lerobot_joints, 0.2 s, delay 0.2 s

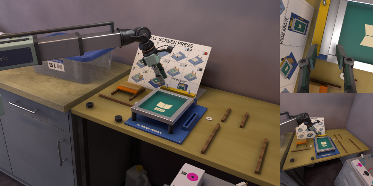R joints 38 95 145 146 -15 -69 -139, 680 -567 132, 18 -45 -87, -97 -25 -7, 40. Torso joints 681. Base. Camera -400 -1052 644, 78 44 -45, 51 -86 4
{"j1.pos": 38.3, "j2.pos": 94.5, "j3.pos": 144.8, "j4.pos": 146.5, "j5.pos": -15.1, "j6.pos": -69.2, "j7.pos": -139.5, "grip.pos": 41, "t1.pos": 681.1, "forward.pos": 0.0, "left.pos": 0.0, "turn_left.pos": 0.0}

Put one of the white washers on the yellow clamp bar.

{"j1.pos": 38.6, "j2.pos": 90.4, "j3.pos": 69.8, "j4.pos": 71.4, "j5.pos": -9.9, "j6.pos": -51.3, "j7.pos": -162.6, "grip.pos": 41, "t1.pos": 681.0, "forward.pos": 0.0, "left.pos": -0.1, "turn_left.pos": 0.0}
